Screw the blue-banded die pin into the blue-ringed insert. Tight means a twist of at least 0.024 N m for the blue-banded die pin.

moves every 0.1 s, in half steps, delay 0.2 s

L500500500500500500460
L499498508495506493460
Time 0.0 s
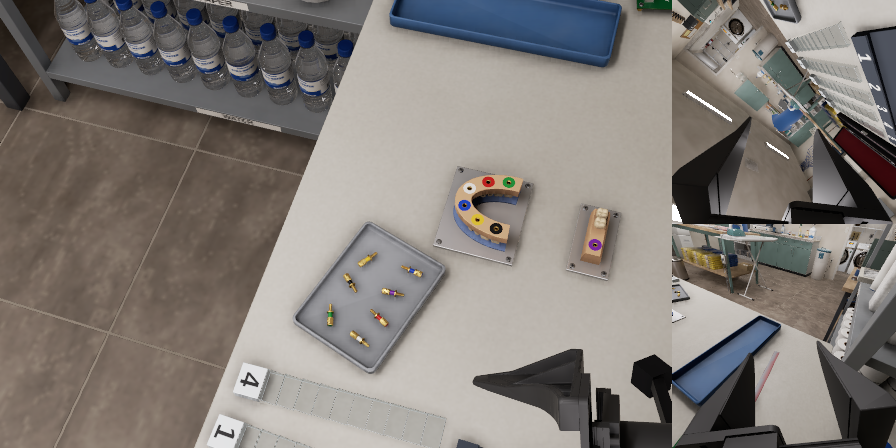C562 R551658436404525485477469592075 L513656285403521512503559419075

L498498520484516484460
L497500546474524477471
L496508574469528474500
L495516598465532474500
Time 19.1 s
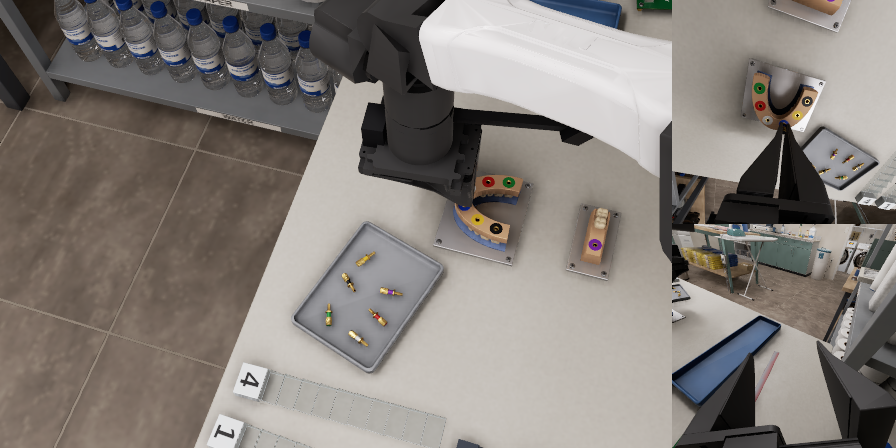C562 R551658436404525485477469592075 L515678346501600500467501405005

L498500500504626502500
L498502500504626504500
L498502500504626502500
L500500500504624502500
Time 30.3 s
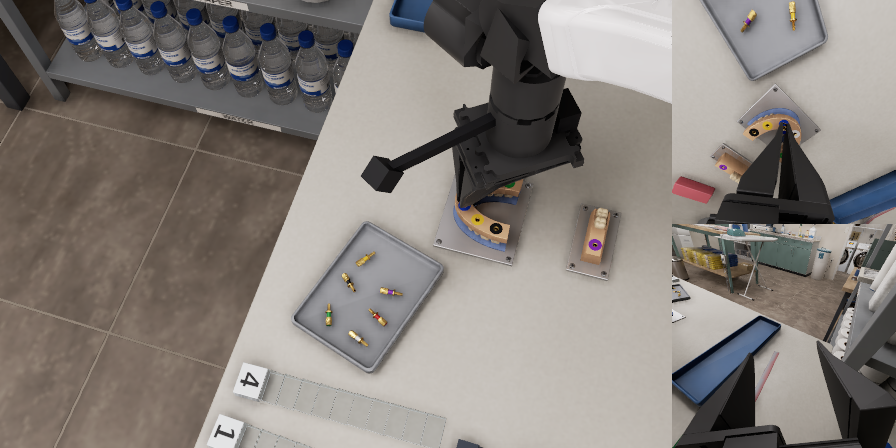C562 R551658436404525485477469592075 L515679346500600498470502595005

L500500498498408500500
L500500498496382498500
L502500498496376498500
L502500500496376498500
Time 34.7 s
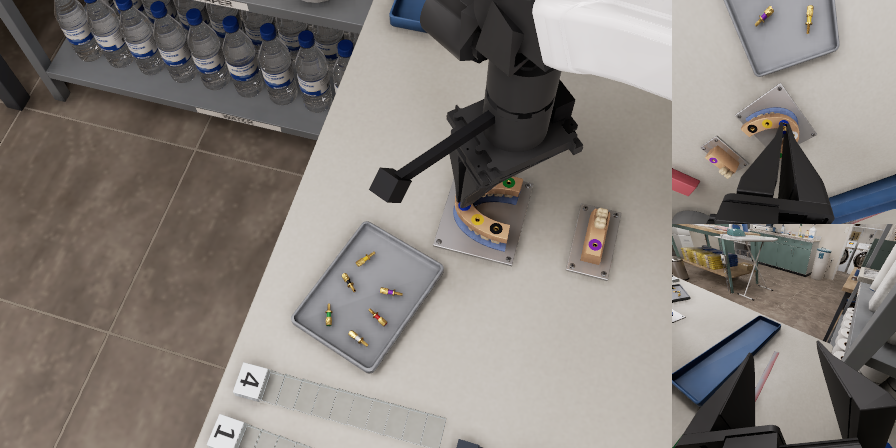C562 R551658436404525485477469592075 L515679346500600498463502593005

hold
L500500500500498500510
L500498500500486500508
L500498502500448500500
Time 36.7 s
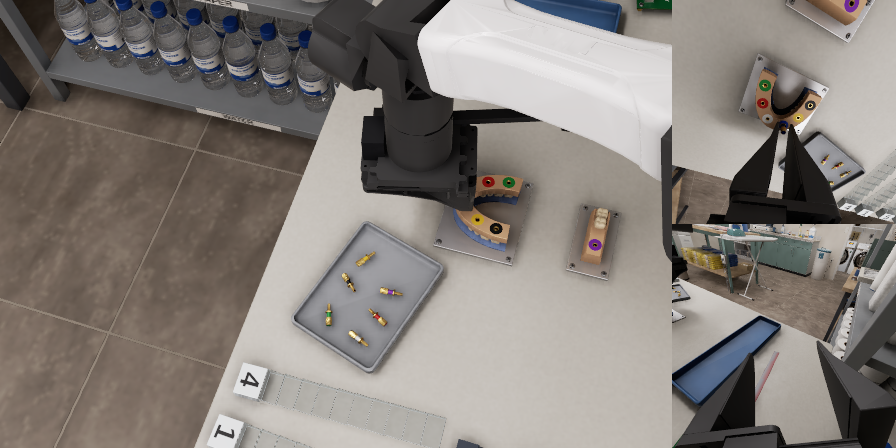C562 R551658436404525485477469592075 L515679346501600500503500400013

L498500502498376498500
L498500502496374498500
L498500502496382498488
L498500500498424498500
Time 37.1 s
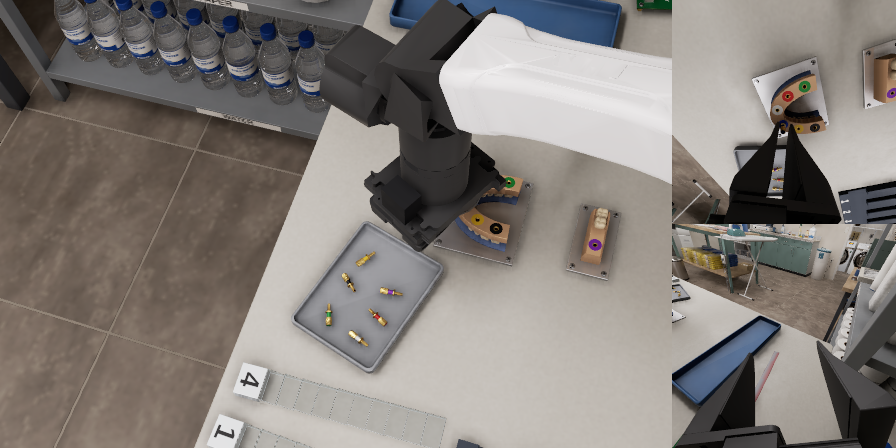C562 R551658436404525485477469592075 L515679346500600500568500427013

L498500500500478500500
L500498500502542502500
L500498500504590502500
L502498500504616502500
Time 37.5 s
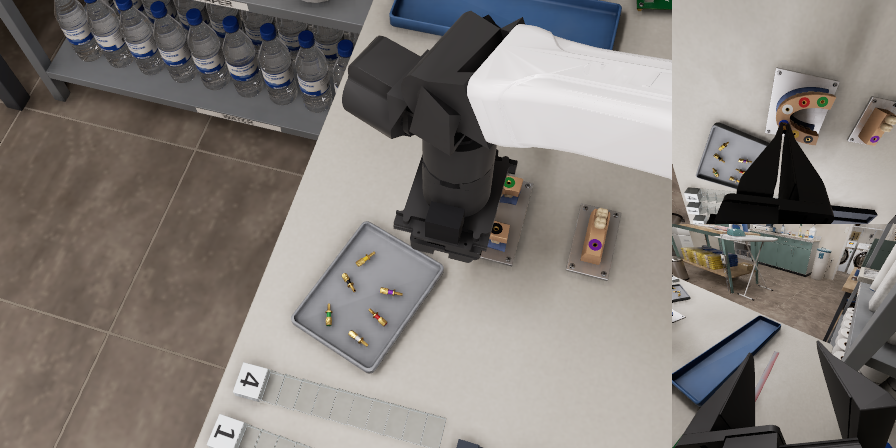C562 R551658436404525485477469592075 L515679346500600500594500467005

L502498500504624502500
L500498498504624502500
L500498498504624502500
L500498500504626502500
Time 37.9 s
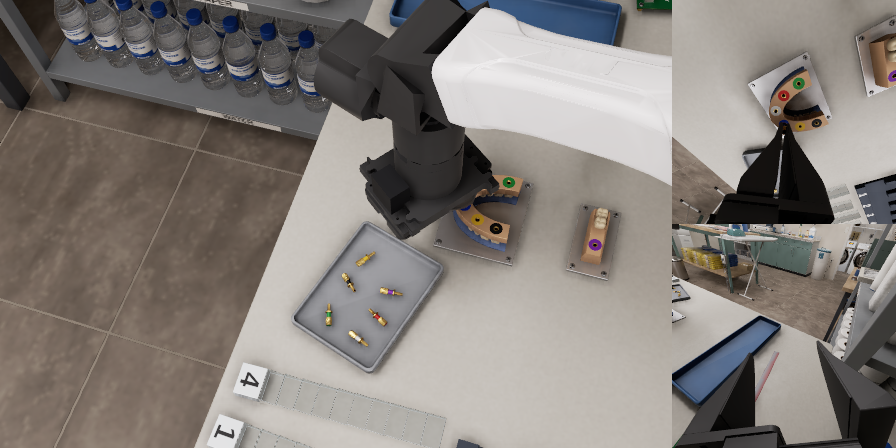C562 R551658436404525485477469592075 L515679346500600500547500412005

L500498500504626502500
L498498498504624502500
L498498500504624502500
L500498500504624502500
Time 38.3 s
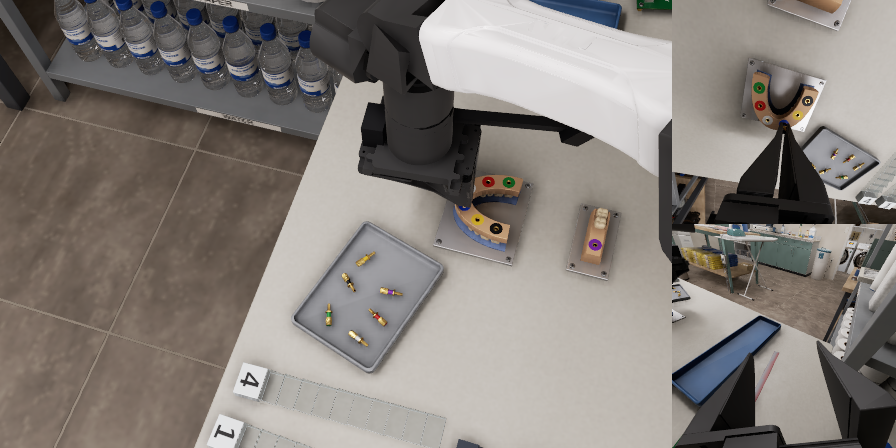C562 R551658436404525485477469592075 L515679347501600500467500406005

L500498500504624502500
L500498500504626502500
L500500500504626502500
L500500500504626502500
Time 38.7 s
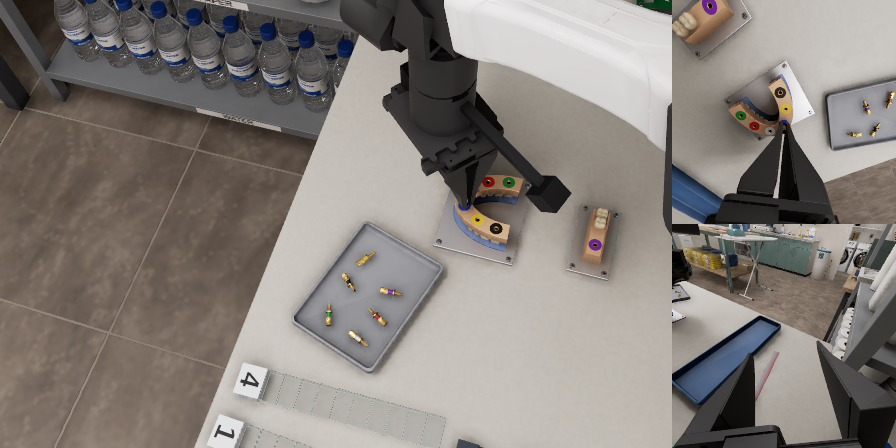C562 R551658436404525485477469592075 L515679346501600500413501450005

L500500500504626504500
L500500500504626504500
L500500502504624502500
L500498502504624502500
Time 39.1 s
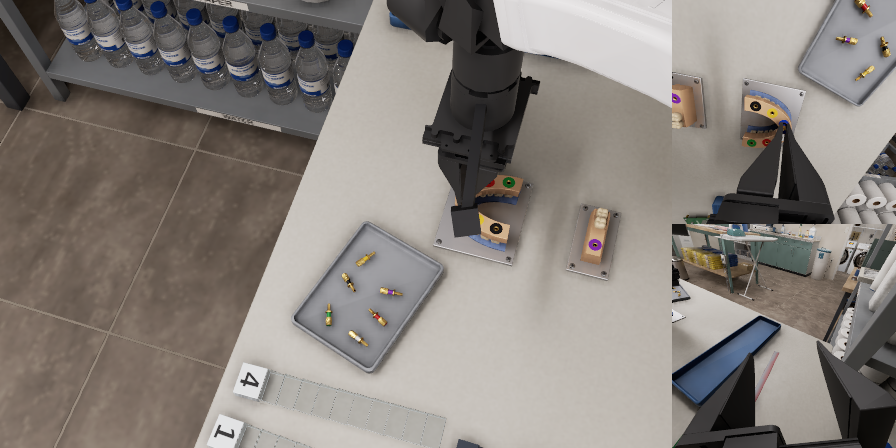C562 R551658436404525485477469592075 L516679346501600499405501530005

L500498502504616502500
L500498502502580502500
hold
hold
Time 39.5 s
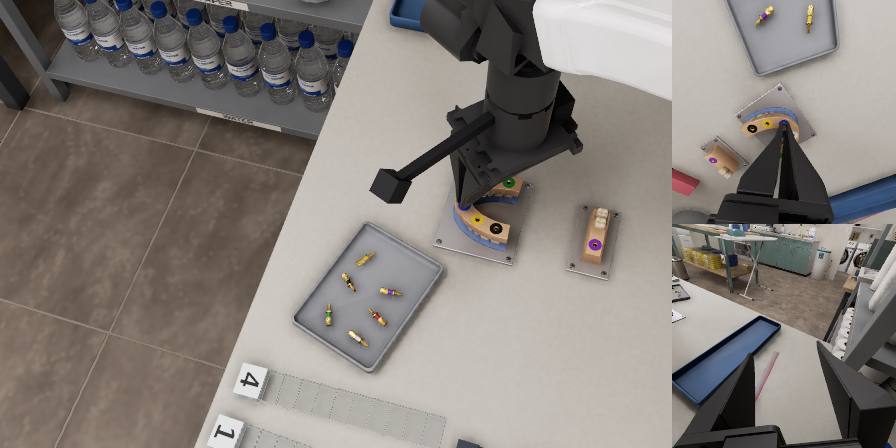C562 R551658436404525485477469592075 L515679346500600498463502593005

L502498502
L500498502502500500510
L500498502502498500508
L500498502500488500500
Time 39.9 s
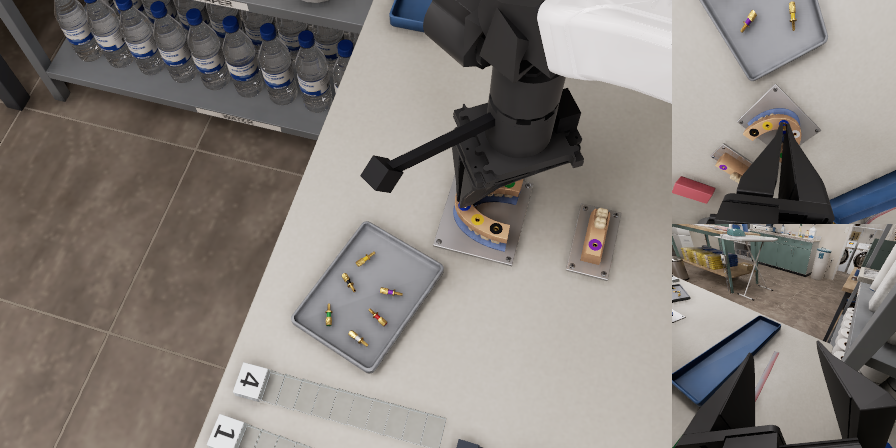C562 R551658436404525485477469592075 L515679346500600498470502595005

L500498500498448500500
L500498500498408500500
L500500498496384498500
L500500498496376498500
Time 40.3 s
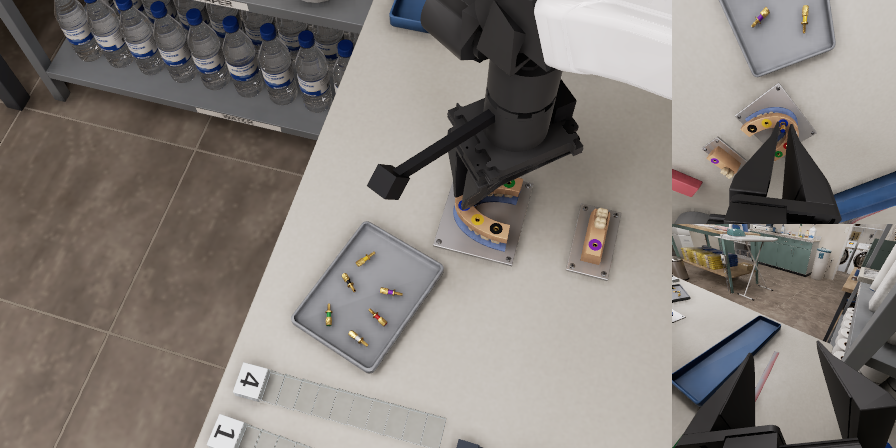C562 R551658436404525485477469592075 L515678346500600499451501587013

L502500500496376498500
L502500500496376498500
L502500498496376498500
L500500498496374498500
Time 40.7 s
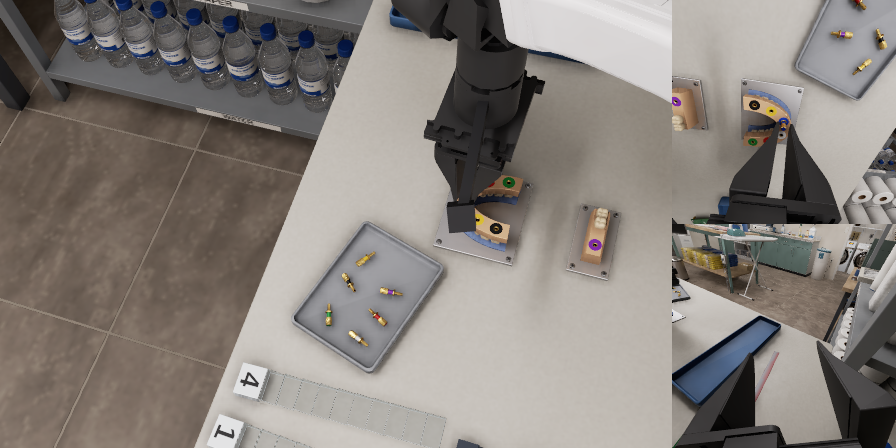C562 R551658436404525485477469592075 L516678347500600499403500526013

L500500500496374498500
L500500502496376498500
L500500502498376498500
L500500502498376498500
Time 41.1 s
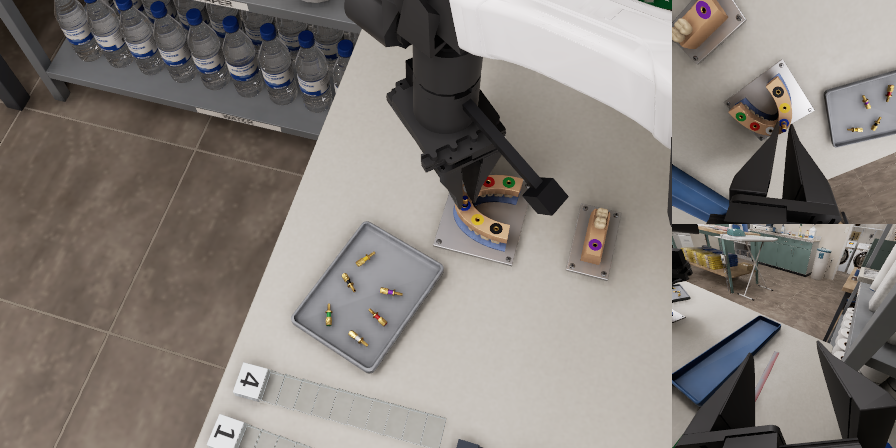C562 R551658436404525485477469592075 L515678347500600499416500446013

L500500500498376496500
L500498500496376496500
L500498502496376498500
L500498502498376498500
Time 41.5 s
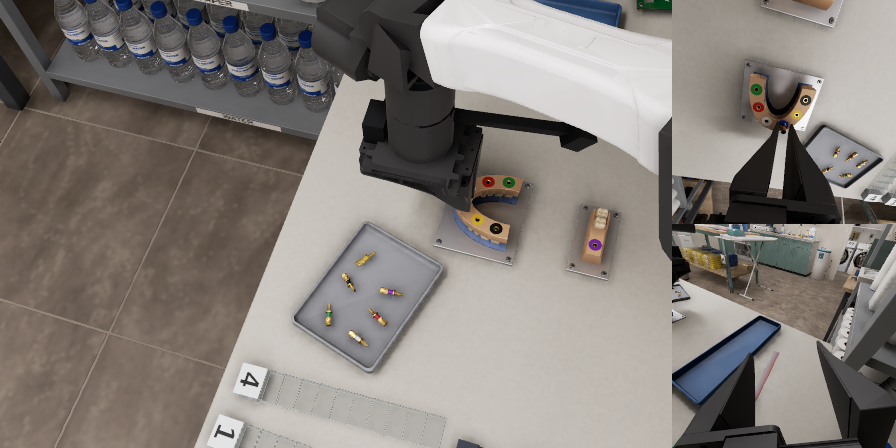C562 R551658436404525485477469592075 L515679346501600500483500402013

L498498502498376498500
L498500502498376498500
L498500500496376498500
L500500500498382498488
